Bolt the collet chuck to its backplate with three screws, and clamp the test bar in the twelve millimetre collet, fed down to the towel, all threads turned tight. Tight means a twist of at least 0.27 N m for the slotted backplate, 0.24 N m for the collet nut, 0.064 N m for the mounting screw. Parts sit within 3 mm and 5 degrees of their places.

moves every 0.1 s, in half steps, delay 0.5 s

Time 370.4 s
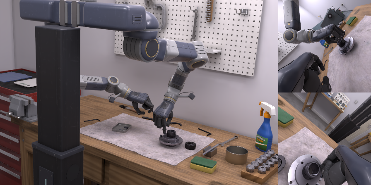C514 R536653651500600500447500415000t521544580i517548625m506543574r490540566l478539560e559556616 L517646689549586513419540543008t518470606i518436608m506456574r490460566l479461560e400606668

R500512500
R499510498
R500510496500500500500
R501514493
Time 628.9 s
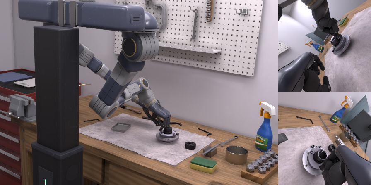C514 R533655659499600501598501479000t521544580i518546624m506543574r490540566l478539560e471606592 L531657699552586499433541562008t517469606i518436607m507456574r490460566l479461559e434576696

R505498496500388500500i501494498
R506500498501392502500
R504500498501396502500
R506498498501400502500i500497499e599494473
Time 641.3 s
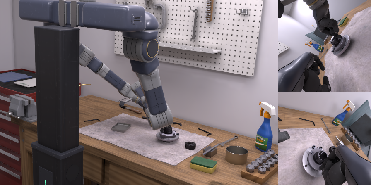C514 R534655659501600501599499484000t521544580i518545623m506543574r490540566l478539560e525614585 L531657699551586499433541562008t517469606i518436607m507456574r490460566l479461559e434576696

R500498494500410500500i501494498e429520415
R499500498500416500500
R501500502503422501500
R503498501502422499500
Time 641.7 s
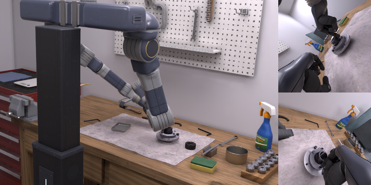C514 R534654659500600500599500512000t521544580i516554626m506543574r490540566l478539560e525614582 L531657700551586499433541562008t517469606i518436607m507456574r490460566l479461559e433576697

R506498498502420499500
R505500496502416499500
R505502496502410499500
R504500498500398500500
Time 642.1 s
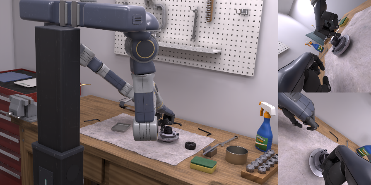C514 R534653658499600499570502571000t521544580i517548624m506543574r490540566l478539560e511619564 L531657699551586499433541562008t517469606i518436607m507456574r490460566l479461559e433576697

R504500498498388501500
R503500501499384503500
R503500501501384502500
R501498502501384502500
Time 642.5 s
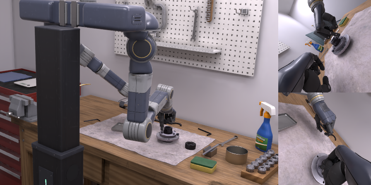C514 R535653658500600500516500599000t521544580i517548624m506543574r490540566l478539560e504619562 L531657699551586499433541562008t517469606i518436607m507456574r490460566l479461559e433576697

R497498503498384501500e591422601
R496496506500384500500
R496496506500384500500e534422622
R493498505498384501500
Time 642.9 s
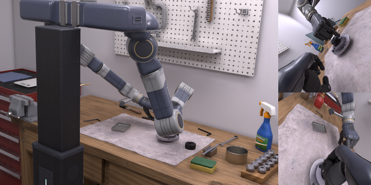C514 R536654659500600499437501578000t521544580i517548624m506543574r490540566l478539560e532613566 L532657699551586499433541562008t517469606i518436607m507456574r490460566l479461559e433576697

R495496504500386500500
R490496502500386500500e467446600
R491498499500404500500
R496498500500448500500
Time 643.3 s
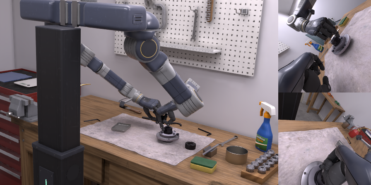C514 R536654660500600500400500500000t521544580i517548624m506543574r490540566l478539560e552598586 L532657699551586499433541562008t517469606i518436607m507456574r490460566l479461559e433575697

hold
hold
hold
R500498496500500500500
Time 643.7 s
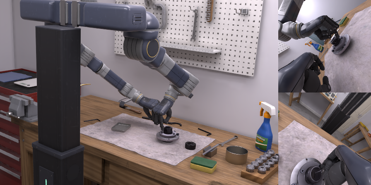C514 R534653661501600500435500424000t521544580i517548624m506543574r490540566l478539560e550585609 L531657699551586499433541562008t517469606i518436607m507456574r490460566l479461559e433575697

R498498496
R498504496
R498512496
R498512496
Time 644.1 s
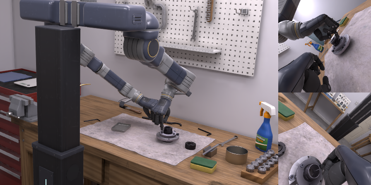C514 R534653661501600500446500416000t521544580i517548624m506543574r490540566l478539560e547582614 L531657699551586499433541562008t517469606i518436607m507456574r490460566l479461559e433575697

R498508496
R500510496i499503501
R501514493501504502500
R503516492503540501500
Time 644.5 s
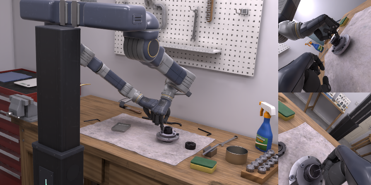C514 R534654661500600500446500416000t521544580i517548624m506543574r490540566l478539560e547583614 L531657699551586499433541562008t517469606i518436607m507456574r490460566l479461559e433575697

R507516491502586499500
R509516490500610500500i499505502e533544416
R509516490498616501500e525552397
R508514488500618500500e506564387
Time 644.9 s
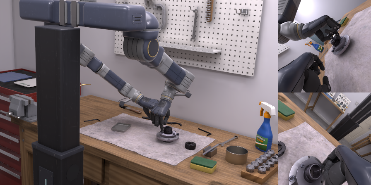C514 R534655661500600500446500416000t521544580i518546623m506543574r490540566l478539560e546583614 L531657699551586499433541562008t517469606i518436607m507456574r490460566l479461559e433575696

R506516487500618500500i499507502e482568380
R502516488500616500500i499507502e455570384
R500516489498616501500i499508503e429572395
R500516489498618501500i498510504
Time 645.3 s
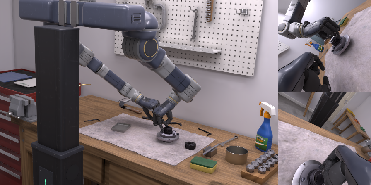C514 R534655661500600500406500465000t521544580i518543622m506543574r490540566l478539560e552589602 L531657699552586499433541562008t517469606i518436607m507456574r490460566l479461559e434576696

R498516490500616500500i499506502
R495514493500614500500i499506502
R494514496498612501500
R495512498497602499500i499507503
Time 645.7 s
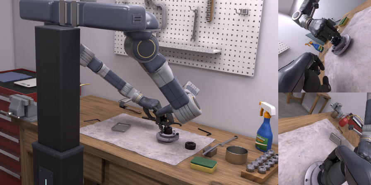C514 R535655659500600500420500560000t521544580i518544622m506543574r490540566l478539560e545606572 L531657699551586499433541562008t517469606i518436607m507456574r490460566l479461559e434576697

R495512498497592499500i499503501
R494512496498584501500i499505502
R494512496498578501500i499504502
R492512497497572499500
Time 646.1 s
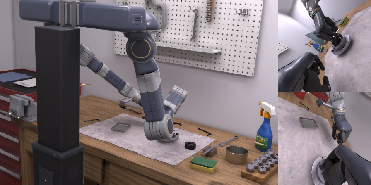C514 R535655659499600501483499599000t521544580i518544622m506543574r490540566l478539560e523616562 L531657699551586499433541562008t517469606i518436607m507456574r490460566l479461559e434576697

R493512499499568498500i499503502
R495512498500574500500i500501501
R496512500498582501500i500501500
R494512502498588501500
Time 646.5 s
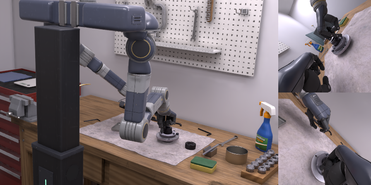C514 R535656658499600500549500587000t521544580i518543622m506543574r490540566l478539560e501619562 L531657699551586499433541562008t517469606i518436607m507456574r490460566l479461559e434576696

R500500504499600498500
R499494503501606497500
R496482502502572499500i499505503
R497470497500524500500
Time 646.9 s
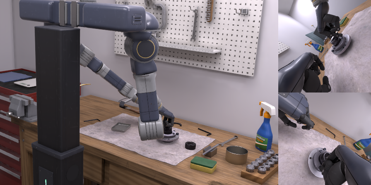C514 R534657658499600500587501548000t521544580i519541621m506543574r490540566l478539560e516618565 L531657699551586499433541562008t517469606i518436607m507456574r490460566l479461559e434576696

R500478494498464501500i499504502e513504473
R503492492500416500500i499504502e506518420
R501500491500404500500i499504502e485524400
R500500494500410500500
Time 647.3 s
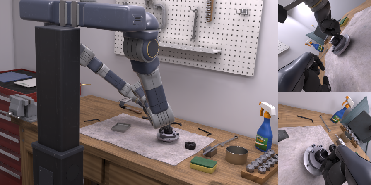C514 R534656659500600501597500476000t521544580i519542621m506543574r490540566l478539560e525612589 L531657700551586499433541562008t517469606i518436607m507456574r490460566l479461559e433576697

R501500497500416500500
R499498498500424500500
R499498498502430499500
R502500499502432499500
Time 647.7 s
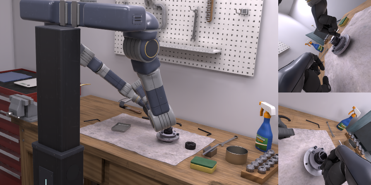C514 R534653658500600500597501523000t521544580i517547624m506543574r490540566l478539560e525615576 L531657699551586499433541562008t517469606i518436607m507456574r490460566l479461559e433575697

R504498498502428499500
R504498498502424499500e509500496
R506500498502422499500
R505502496500414500500
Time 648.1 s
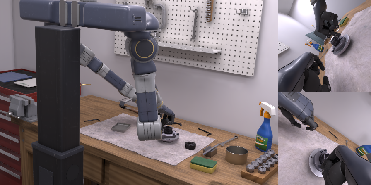C514 R534653658499600499572501569000t521544580i517548624m506543574r490540566l478539560e514618564 L531657699551586499433541562008t517469606i518436607m507456574r490460566l479461559e434575697

R503502497500404500500
R505502496500396500500
R504500498498390501500
R502498504498386501500
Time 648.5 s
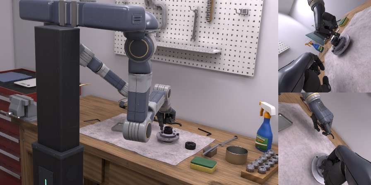C514 R535653659500600500525500597000t521544580i517548624m506543574r490540566l478539560e504619562 L531657699551586499433541562008t517469606i518436607m507456574r490460566l479461559e434576697

R500496506501384502500
R499496507501384502500
R496496506500384500500
R495496504500384500500e515430628
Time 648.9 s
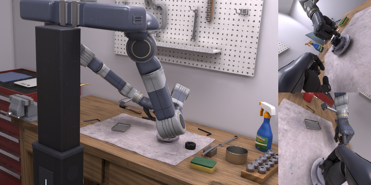C514 R536654658501600500453501588000t521544580i517548624m506543574r490540566l478539560e533613560 L532657699551586499433541562008t517469606i518436607m507456574r490460566l479461559e434576697

R493496505501384502500
R493496505500384500500
R490498502500386500500
R492498501500408500500
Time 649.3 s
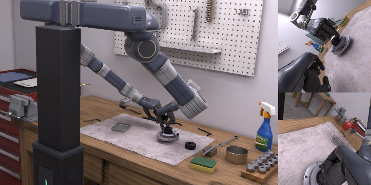C514 R536654660501600500400501509000t521544580i517548624m506543574r490540566l478539560e555594586 L532657699551586499433541562008t517469606i518436607m507456574r490460566l479461559e433575697

R496498500500452500500
hold
hold
hold
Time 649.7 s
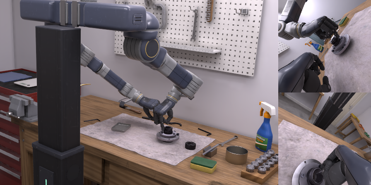C514 R535653661500600500423500437000t521544580i517548624m506543574r490540566l478539560e553585605 L531657699551586499433541562008t517469606i518436607m507456574r490460566l479461559e433575697

hold
R498500496
hold
hold
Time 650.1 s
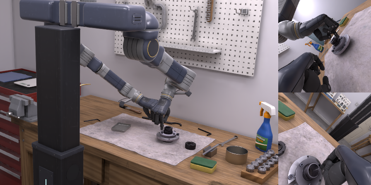C514 R534653662500600500447500415000t521544580i517548624m506543574r490540566l478539560e548581614 L531657699551586499433541562008t517469606i518436607m507456574r490460566l479461559e433575697

hold
R500506496e499494507
R500512494499500498500
R498510496
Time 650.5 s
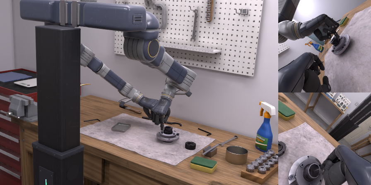C514 R534653661500600500446500416000t521544580i517548624m506543574r490540566l478539560e548581614 L531657699551586499433541562008t517469606i518436607m507456574r490460566l479461559e433575697

R498508496
R500512494i500501500
R501516491502508499500
R505516491502550499500
R510514492500592500500i500503501
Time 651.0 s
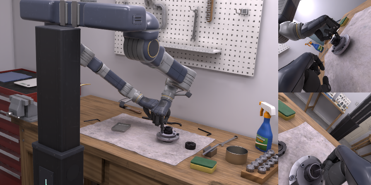C514 R535655661500600500446500416000t521544580i517548624m506543574r490540566l478539560e548581615 L531657699551586499433541562008t517469606i518436607m507456574r490460566l479461559e433575697

R511514489500612500500i499504501e537544410
R509514490500616500500e529550391
R507514491500618500500e510560381
R504514490500618500500e486566376
